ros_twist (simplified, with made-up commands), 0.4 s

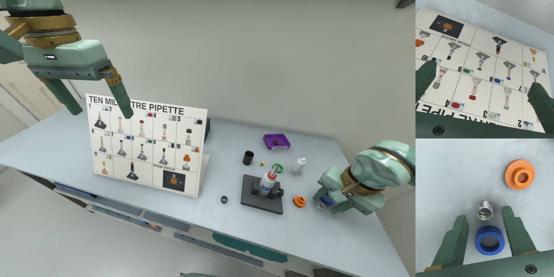R 386 -336 45, 0 -1 -100, 71 70 0, 40. L 413 261 320, 0 0 -100, 1 100 0, 110. Base. Camera 186 8 485, 71 7 -70, 10 -99 0

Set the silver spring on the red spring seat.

right_twist: {linear: {x: 0.001, y: 0.000, z: -0.061}, angular: {x: 0.00, y: 0.00, z: 0.00}}
right_gripper: {position: 0.040}
left_twist: {linear: {x: 0.000, y: 0.000, z: 0.000}, angular: {x: 0.00, y: 0.00, z: 0.00}}
left_gripper: {position: 0.110}
cmd_vel: {linear: {x: 0.000, y: 0.000}, angular: {z: 0.000}}
